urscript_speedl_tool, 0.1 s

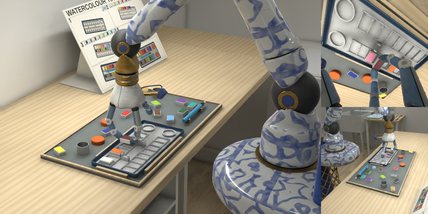R -84 669 1264, 1 100 0, -47 1 -88, 92, tips 0 -112 126, 22 12 146, -22 12 147. Base. Camera 716, 0 42 91, 100 0 0

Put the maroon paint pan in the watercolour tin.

speedl(in_tool([-0.001, 0.000, 0.020, 0.00, 0.00, 0.00]), a=5)
rq_move(117)
set_thumb([0.000, 0.000, 0.000])
set_index([0.000, 0.000, 0.000])
set_middle([0.000, 0.000, 0.000])
set_base([0.000, 0.000, 0.00])
